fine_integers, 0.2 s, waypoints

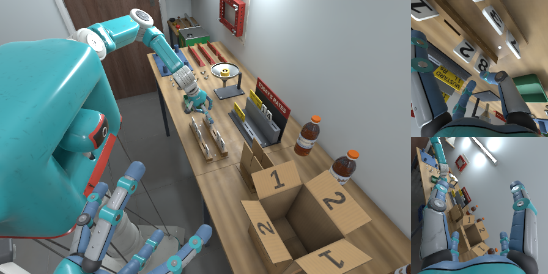R 349 -258 521, 37 93 -7, 93 -37 2, 126, tips 0 -73 123, 72 0 123, 0 72 123, -72 0 123. L 392 434 98, 38 15 -91, -85 -34 -41, 14, tips 0 10 123, 96 0 108, 0 -18 124, -96 0 108. Base. Camera 425 -378 779, -3 69 -73, 100 3 -1
34856,-25832,52074,-15357,-10685,-14507,12610,0,-7255,12322,7236,0,12329,0,7236,12329,-7236,0,12328,39181,43380,9845,-22930,15553,-3320,1445,0,975,12279,9582,0,10809,0,-1811,12359,-9582,0,10808,0,0,0

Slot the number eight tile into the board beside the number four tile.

34867,-25833,52072,-15358,-10685,-14507,12610,0,-7253,12323,7235,0,12329,0,7235,12329,-7235,0,12329,39159,43313,8822,-22930,15559,-3318,1444,0,954,12217,9831,0,10550,0,-1821,12356,-9831,0,10550,4,1,1
